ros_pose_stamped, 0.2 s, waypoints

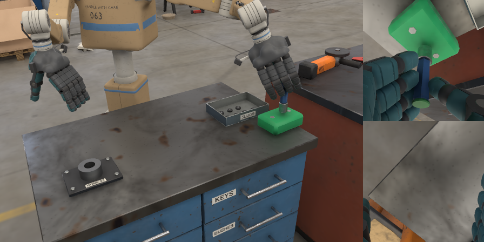R 619 53 1026, 0 0 -100, 0 100 0, 156, tips 0 -96 181, 43 93 184, 14 93 184, -14 93 184, -43 93 184. L 404 821 1037, -2 44 -90, -98 -18 -6, 11, tips 0 20 179, 43 -18 183, 14 -18 183, -14 -18 183, -43 -17 183. Camera 1519 835 1514, -82 -29 -49, -30 95 -6
right_pose: {position: {x: 0.6189, y: 0.0535, z: 1.0259}, orientation: {x: -0.001, y: -1.000, z: 0.001, w: 0.001}}
right_gripper: {position: 0.1564}
right_thumb: {thumb_x: 0.0000, thumb_y: -0.0958, thumb_z: 0.1806}
right_index: {index_x: 0.0427, index_y: 0.0929, index_z: 0.1837}
right_middle: {middle_x: 0.0142, middle_y: 0.0929, middle_z: 0.1837}
right_ring: {ring_x: -0.0142, ring_y: 0.0929, ring_z: 0.1837}
right_little: {little_x: -0.0427, little_y: 0.0929, little_z: 0.1837}
left_pose: {position: {x: 0.4044, y: 0.8207, z: 1.0368}, orientation: {x: -0.754, y: 0.618, z: 0.151, w: 0.165}}
left_gripper: {position: 0.0115}
left_thumb: {thumb_x: 0.0000, thumb_y: 0.0198, thumb_z: 0.1791}
left_index: {index_x: 0.0427, index_y: -0.0175, index_z: 0.1827}
left_middle: {middle_x: 0.0142, middle_y: -0.0175, middle_z: 0.1827}
left_ring: {ring_x: -0.0142, ring_y: -0.0175, ring_z: 0.1827}
left_little: {little_x: -0.0427, little_y: -0.0175, little_z: 0.1827}

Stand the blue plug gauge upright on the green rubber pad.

right_pose: {position: {x: 0.6186, y: 0.0530, z: 1.0262}, orientation: {x: -0.001, y: -1.000, z: 0.001, w: 0.001}}
left_pose: {position: {x: 0.4044, y: 0.8207, z: 1.0248}, orientation: {x: -0.756, y: 0.619, z: 0.143, w: 0.156}}
left_gripper: {position: 0.0000}
left_thumb: {thumb_x: 0.0000, thumb_y: 0.0078, thumb_z: 0.1749}
left_index: {index_x: 0.0427, index_y: -0.0126, index_z: 0.1812}
left_middle: {middle_x: 0.0142, middle_y: -0.0100, middle_z: 0.1798}
left_ring: {ring_x: -0.0142, ring_y: -0.0100, ring_z: 0.1798}
left_little: {little_x: -0.0427, little_y: -0.0126, little_z: 0.1812}
